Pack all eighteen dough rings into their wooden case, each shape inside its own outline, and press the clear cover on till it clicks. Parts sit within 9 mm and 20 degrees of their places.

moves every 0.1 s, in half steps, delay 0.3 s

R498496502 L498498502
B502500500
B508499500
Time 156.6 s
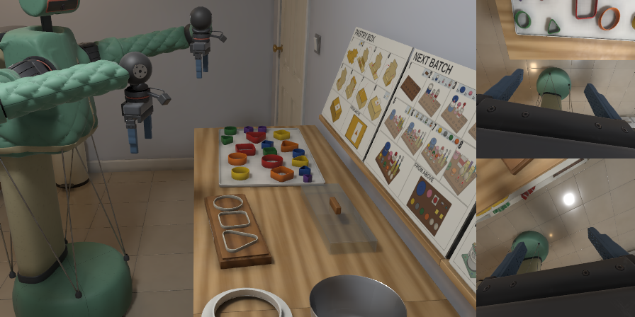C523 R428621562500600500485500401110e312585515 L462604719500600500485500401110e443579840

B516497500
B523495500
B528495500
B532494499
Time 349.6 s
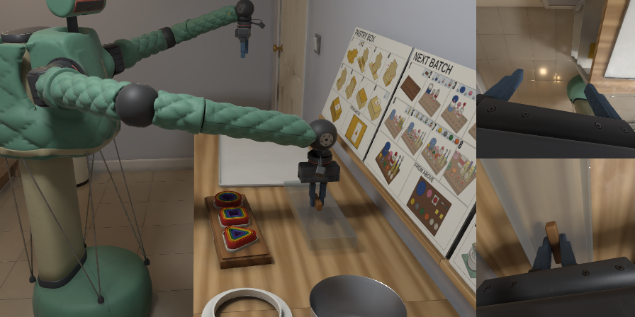C523 R554662555500600500400500491016e428582543 L507604830500600500485500401110e401589888

R411468478500496500500e439482454
R397488475502496500500e427492447
R393496477502496502500
R391498477500496502500
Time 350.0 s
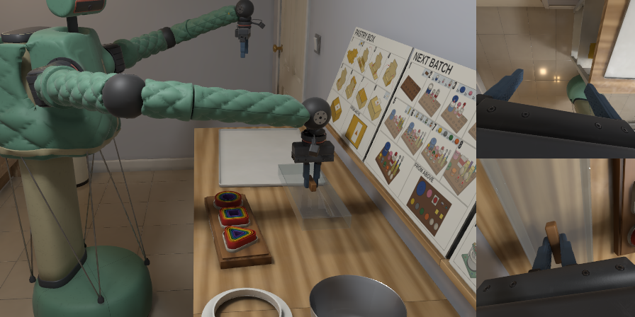C523 R544648553501600499401501490016e416575534 L507604830500600500485500401110e401590888

R393498477500496500500
R393498477502496500500
R393496477502496502500e420508463
R397502477500496502500e420510467
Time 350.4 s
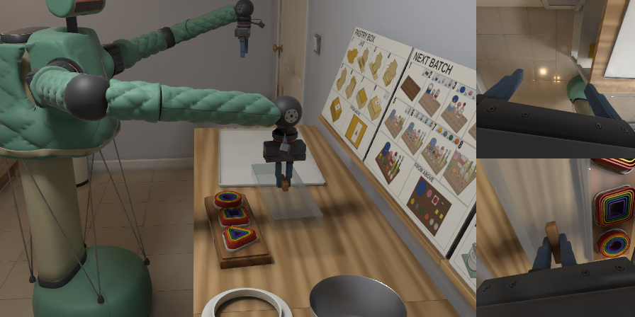C523 R523648549501600499401500487016e396576521 L506603830500600500485500401110e401590888

R403508478e426516471
R423518483502498500500e441520478
R456528491
R480528497500498502500
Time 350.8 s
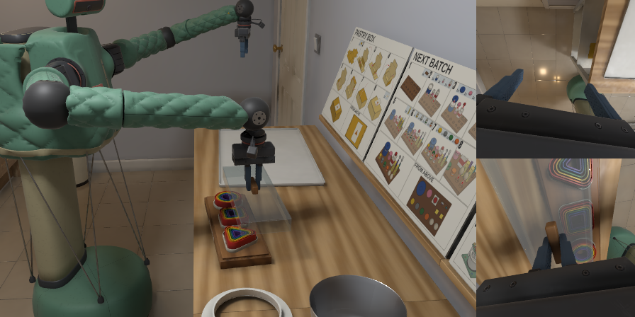C523 R502648544501600499401501484016e377578513 L506603830500600500485500401110e401590888

hold
R498500500
hold
hold
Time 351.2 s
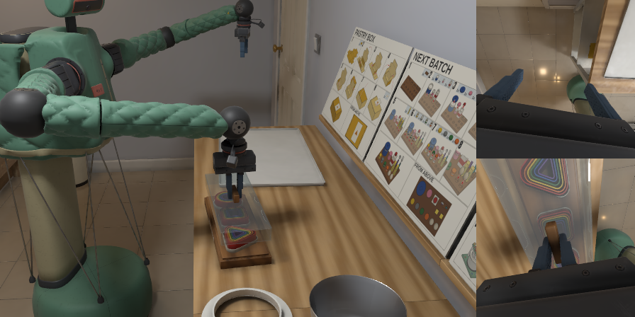C523 R494654542500600500402500483016e372581511 L506603830500600500485500401110e402589888

hold
R498504500
R498514500
R498524500
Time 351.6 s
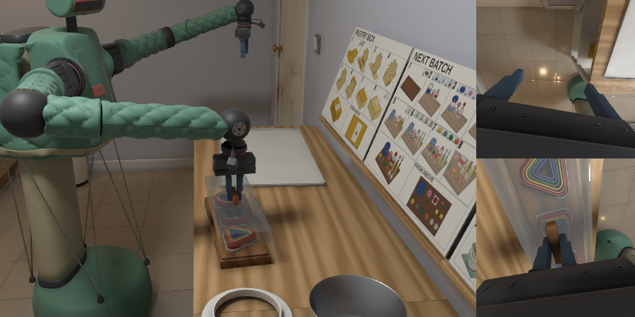C523 R494654542500600500402500483016e372581511 L507603830500600500485500401110e401589888

R498528500
R498524500
R498516500
R498510500
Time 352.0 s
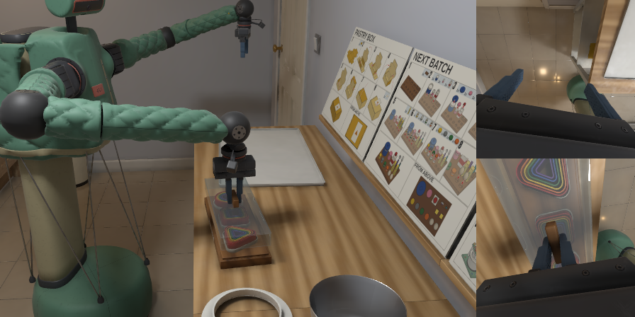C523 R494657542500600500402500483016e372582511 L507603830500600500485500401110e401589888

R498506500
R498502500
hold
hold
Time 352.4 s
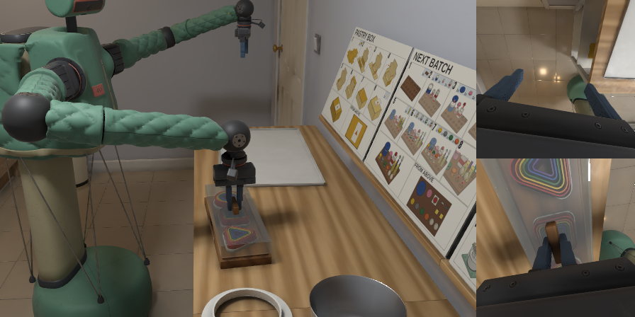C523 R494662542500600500402500483016e373583511 L506603830500600500485500401110e401589888

hold
R496502500
R496508500
R498512500
R498518500
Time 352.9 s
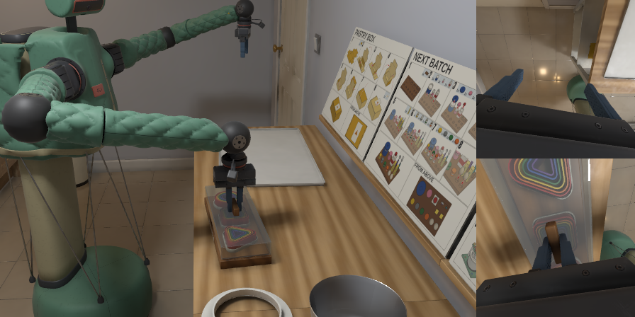C523 R494663542500600500402500483016e373583511 L506603830500600500485500401110e401589888

R498524500
R498528500
hold
hold
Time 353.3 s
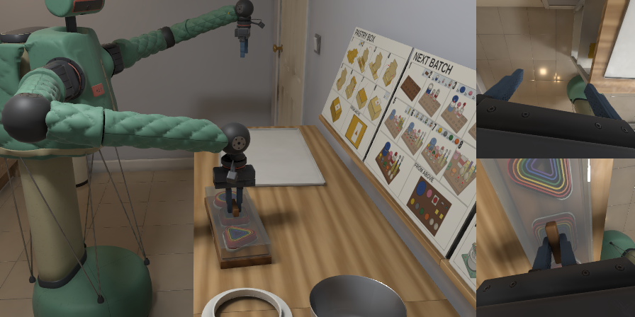C523 R494663542500600500401500483016e373584511 L506603831500600500485500401110e401589888

R498516500
R498506500e508498503
R498498502e512492505
R498488502
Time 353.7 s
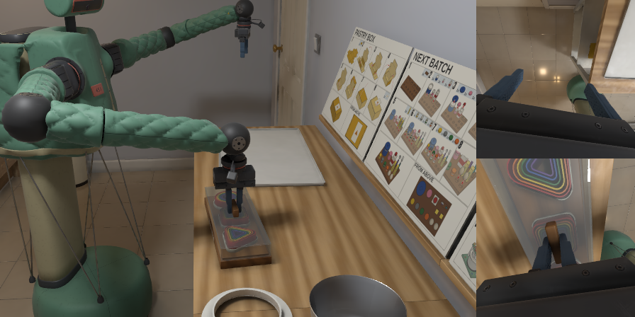C523 R494664542500600500401500483016e373584511 L506604831500600500485500401110e402589888

R498484502
R498480502
hold
hold
